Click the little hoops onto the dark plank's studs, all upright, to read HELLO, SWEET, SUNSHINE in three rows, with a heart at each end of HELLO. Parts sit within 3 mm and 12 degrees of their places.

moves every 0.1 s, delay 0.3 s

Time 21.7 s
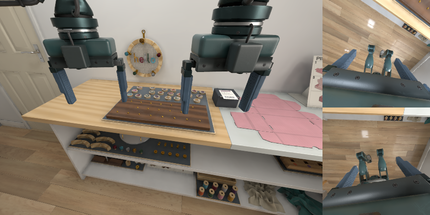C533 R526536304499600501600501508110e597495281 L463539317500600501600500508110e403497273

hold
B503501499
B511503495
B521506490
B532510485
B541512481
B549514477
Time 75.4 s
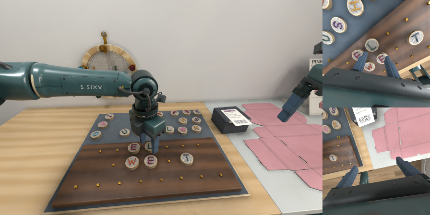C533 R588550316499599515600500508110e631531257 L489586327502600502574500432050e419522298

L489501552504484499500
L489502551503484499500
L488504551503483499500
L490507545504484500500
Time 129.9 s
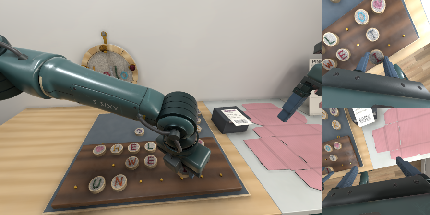C533 R588549316499599515600500508110e631531257 L516585304517597520576500435041e434514299

L499515499
L500511500
L500510500
L500510500
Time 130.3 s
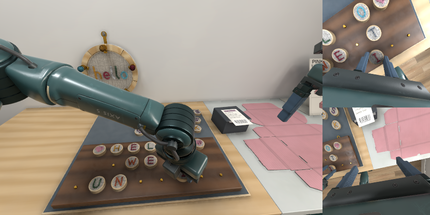C533 R589549316499599515600500508110e631531257 L515591304516597520577500437041e435517300

L500510500
L500510500
L500508500
L500502500
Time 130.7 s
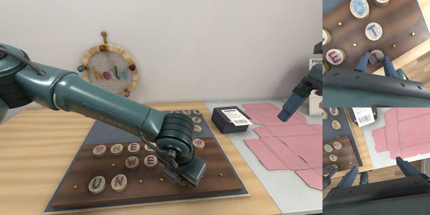C533 R589549316499599515600500508110e631531257 L515595304517596521577500436041e435519301

L500497500
L500496500
hold
hold
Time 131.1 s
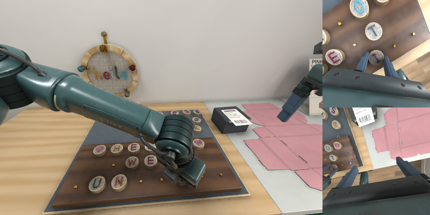C533 R589549316499599515600500508110e631531257 L515596304517596521577500436041e435519301

L500496500
L500496500500500500510
L500496500500500500509
hold
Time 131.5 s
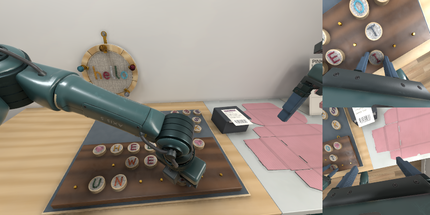C533 R588549316499599515600500508110e631531257 L515595304516597520577500436041e435519301

hold
L499499500
L500486500
L499475501500499500500
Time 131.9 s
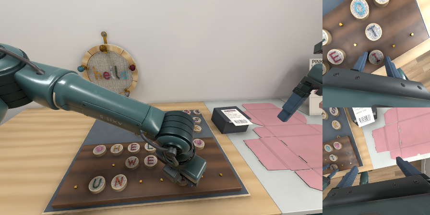C533 R588549316499599515600500508110e631531257 L515594304516597520577500437050e435519301

L492479510499495501500
L484490521497491502500e488496497
L478497531496489502500e485500498
L473500537496487503500
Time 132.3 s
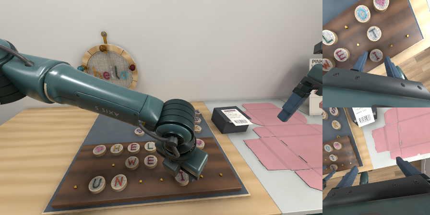C533 R588549316499599515600500508110e631531257 L515587305516597520578500438050e434516300

L471501539495486503500
L470501540495486503500
L470501540495487502500
L471500540496487502500
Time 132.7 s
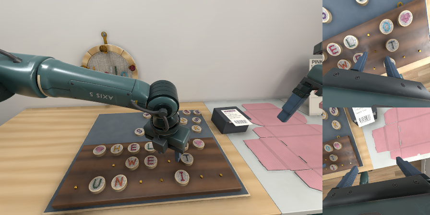C533 R589550316499599515600500508110e631531257 L505586319509598516588500453050e428517299

L471501540496486502500
L472501539495486502500
L472503539495487501500
L473507538496487501500
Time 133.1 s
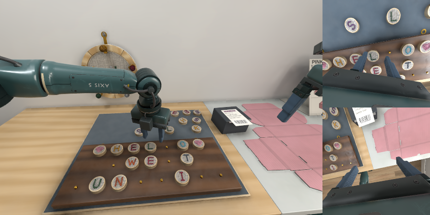C533 R589550316499599515600500508110e631531257 L491586336503599510596500472050e422521299

L478509531496488501500
L485508521496490501500
L492505511498494501500
hold
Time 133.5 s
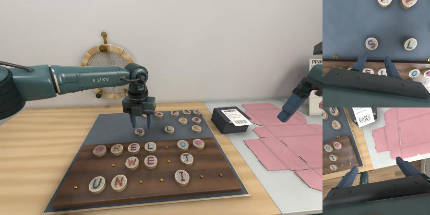C533 R589550316499599515600500508110e631531257 L479588353501600502600499492050e423526301

hold
hold
hold
hold
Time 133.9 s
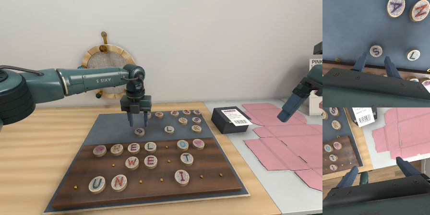C533 R588550316499599515600500508110e631531257 L476590357500600500600500499050e426529302

hold
L499513501e501503501
L499525501
L500526500
L500520500
L500510500
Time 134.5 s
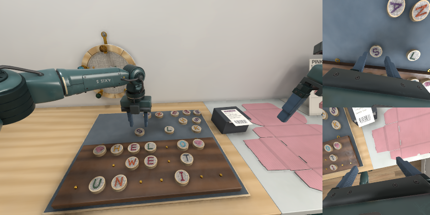C533 R588550316499599515600500508110e631531257 L476592357500600500600500499050e426529302

hold
hold
L500500500500499500481
hold
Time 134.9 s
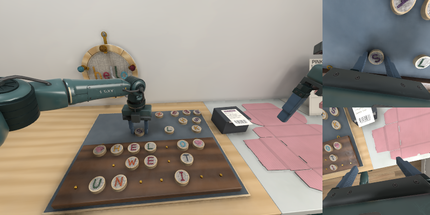C533 R589550316499599515600500508110e631531257 L476601357500600500600500499050e426533303

hold
hold
hold
hold
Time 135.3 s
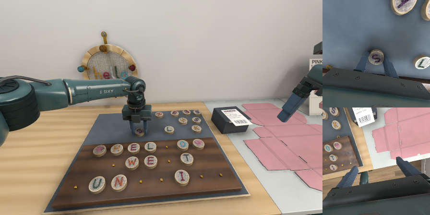C533 R588550316499599515600500508110e631531257 L476601357500600500600500500041e426533303

L500497500
L500485500
L499473498500501500500
L493470489500504500500
L487475479500508500500
L481482468500511500500
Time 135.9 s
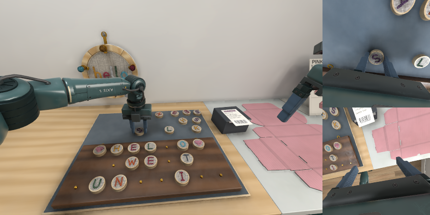C533 R589550316499599515600500508110e631531257 L476598357500600500600500500041e426532303

L476489460499512500500e460486480
L475495458499512500500e460490478
L475499457499512500500e461494476
L475500457499512500500
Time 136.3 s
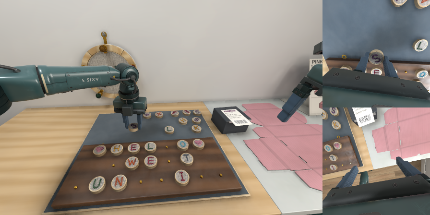C533 R588550316499599515600500508110e631531257 L471587349500600501599500489041e416525298

L474500456499512500500
L474500457499512500500
L475501457499512500500
L475501457499512500500
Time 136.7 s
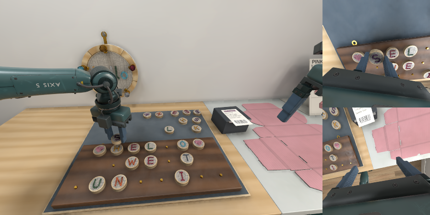C533 R589550316499599515600500508110e631531257 L460586330500600501596500471041e399522287

L475500459499512500500e472505466
L480500466499511500500e477504470
L486500475499510500500
L493500487
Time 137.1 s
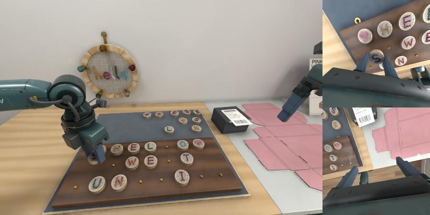C533 R588549316499599515600500508110e631531257 L449586311500600500589500454041e384524274

L498500496500502500500
L500501500
hold
hold
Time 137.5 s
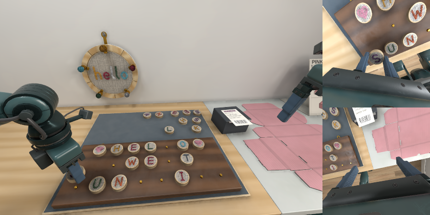C533 R589550316499599515600500508110e631531257 L443586300500600500582500443041e377526264

hold
hold
L496510495
L492520490500499500500
L494520492
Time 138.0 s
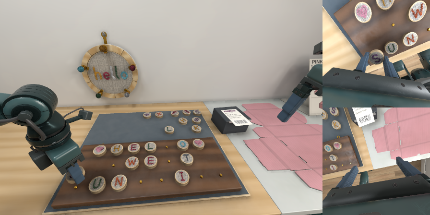C533 R589550316499599515600500508110e631531257 L443586300500600500582500442041e377526264

L498515497
L500511500
L500510500
L500510500
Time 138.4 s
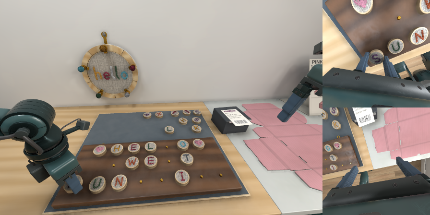C533 R589550316499599515600500508110e631531257 L440593297500600500582500443041e375530262

L500511500
hold
hold
L500501499499500500500
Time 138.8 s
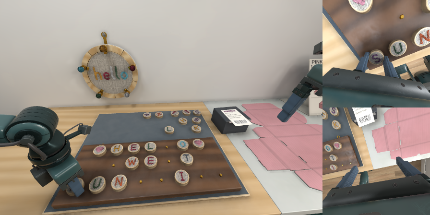C533 R588550316499599515600500508110e631531257 L440596298500600501582501443041e374531262

L500496499
L500495499
hold
hold
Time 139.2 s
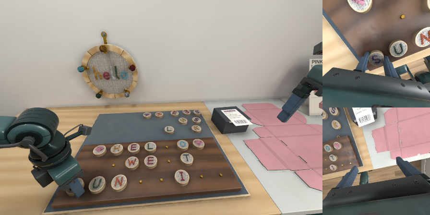C533 R589550316499599515600500508110e631531257 L440597297500600501582500443041e374531262

hold
L499496500500500500510
L499496500500500500509
hold
hold
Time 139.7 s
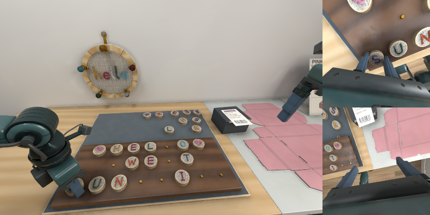C533 R588549316499599515600500508110e631531257 L441597297500600500582500443041e374531262

R496504506500500500460 L500493501e501494499
R489510515499499500460 L500479501e501489497
R482516526499499500460 L496472501500497500500
R476522534499499500460e486482526 L488475502501492499500
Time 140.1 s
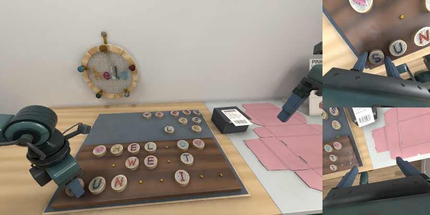C533 R588550316499599515600500508110e631531257 L440595297500600500582500443050e374531262

R472525538498498500461e482481531 L480475503502488499500
R470525540498498500500e478484536 L473471504503485499500
R471526540499498500500e475488538 L469467504503484499500
R471526540499498500500 L468466504503484499500
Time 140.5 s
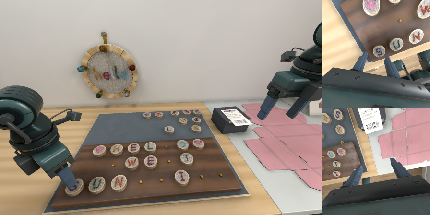C533 R580557329499599512600500510075e627526265 L437584298501600502586500450050e373528258

R471526540499498500500 L468466504503484499500
R471526541499498500500 L468466504503484499500
R471525540499499500500 L468467505503484500500
R471526540498499500500 L468466504503484500500
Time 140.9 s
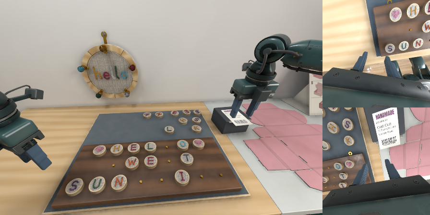C533 R567568346499600509599500512050e616520281 L423569299502600507596500472050e369530246

R471526540498498500500e457509534 L472470504503485500500
R471526540 L478478503503486501500
R474522535499499500500 L486486502502490501500
R480517527499499500500 L494494501501495500500
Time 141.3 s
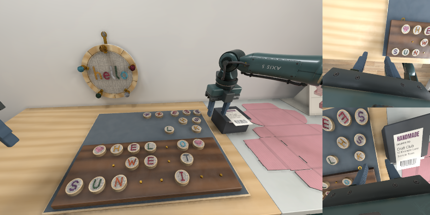C533 R554580364500600506599500514050e600522297 L409554301501599512600499496050e367531240

R488510517500499500500
R495504507
hold
hold
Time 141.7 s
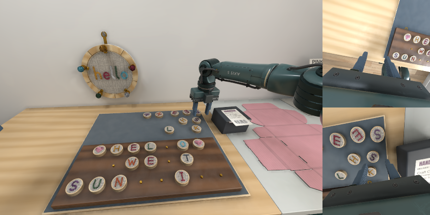C533 R544588377500600504599500516050e581529309 L404549301500599515600499508050e367531239

hold
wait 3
R498512501
R495524502
R496526501
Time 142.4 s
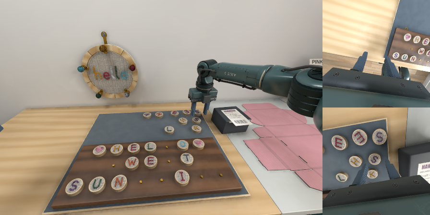C533 R543589378500600505599500517050e579530310 L404550302499599515600499508050e367531239

R499520500500500500480
R500511499
R500503500
hold
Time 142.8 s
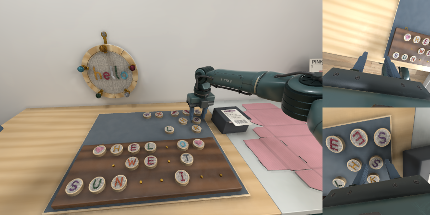C533 R542597379500600504599499517050e578534311 L404550301499599515600499508050e367531239

hold
hold
R500498500
R500485500
R499472499500501500500
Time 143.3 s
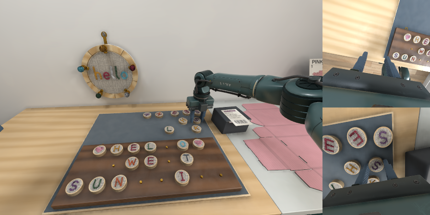C533 R542599379500600504599500517041e578535311 L404550302499599515600499508050e367531239

R493470491500508500500
R486474480500517500500
R479482470500526500500e507476492
R474489464500532500500
